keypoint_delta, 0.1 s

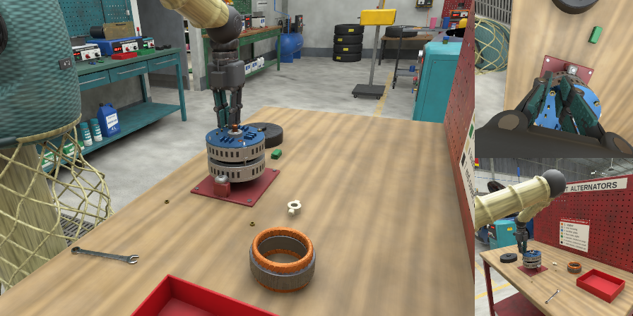R -33 274 827, 0 100 0, 89 -1 -45, 17. Camera 424, -2 42 91, 100 4 0

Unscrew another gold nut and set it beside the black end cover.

R504500498505500510493501492
